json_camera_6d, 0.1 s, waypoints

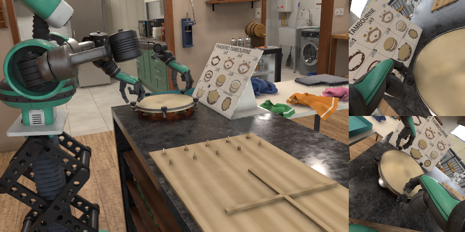R -182 -72 1487, 10 95 31, 98 -14 13, 35, tips 16 23 124, 24 72 126, 7 73 125, -10 40 64, -21 39 58. L 38 -134 1637, 9 95 29, -90 -5 43, 35, tips 15 -22 124, 23 -71 125, 6 -72 125, -10 -40 66, -21 -40 59. Base. Camera 444, -6 -95 -30
{"right": {"position": [-0.182, -0.072, 1.487], "rotation": [-0.172, -0.286, 0.943, 0.980, -0.145, 0.134], "gripper": 0.035, "thumb": [0.016, 0.023, 0.124], "index": [0.024, 0.072, 0.126], "middle": [0.007, 0.073, 0.125], "ring": [-0.010, 0.040, 0.064], "little": [-0.021, 0.039, 0.058]}, "left": {"position": [0.038, -0.134, 1.637], "rotation": [-0.428, 0.295, -0.854, -0.899, -0.047, 0.434], "gripper": 0.035, "thumb": [0.015, -0.022, 0.124], "index": [0.023, -0.071, 0.125], "middle": [0.006, -0.072, 0.125], "ring": [-0.010, -0.040, 0.066], "little": [-0.021, -0.040, 0.059]}, "base": [0.000, 0.000, 0.000]}

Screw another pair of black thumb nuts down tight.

{"right": {"position": [-0.181, -0.072, 1.487], "rotation": [-0.753, -0.149, 0.640, 0.651, -0.303, 0.696], "gripper": 0.035, "thumb": [0.015, 0.022, 0.125], "index": [0.024, 0.071, 0.126], "middle": [0.007, 0.072, 0.125], "ring": [-0.010, 0.040, 0.065], "little": [-0.021, 0.039, 0.060]}, "left": {"position": [0.038, -0.134, 1.637], "rotation": [0.244, 0.275, -0.930, -0.966, 0.157, -0.207], "gripper": 0.035, "thumb": [0.015, -0.021, 0.124], "index": [0.023, -0.071, 0.126], "middle": [0.006, -0.072, 0.125], "ring": [-0.010, -0.041, 0.065], "little": [-0.021, -0.040, 0.059]}, "base": [0.000, 0.000, 0.000]}
